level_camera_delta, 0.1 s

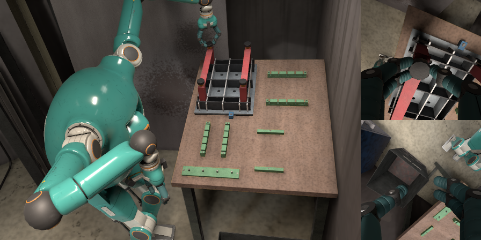R -211 1008 722, 0 100 0, -53 0 85, 39, tips 0 -29 146, 12 27 147, -12 27 147. L -18 1091 1633, 0 100 0, 99 0 13, 23, tips 0 21 145, 12 -19 146, -12 -20 146. Base. Camera 1267, -10 69 71, 99 14 0

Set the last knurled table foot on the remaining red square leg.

R500500500500500500501t500500500i500500500m500500500 L500500499500556500485t500470485i500525489m500525489 B500500500
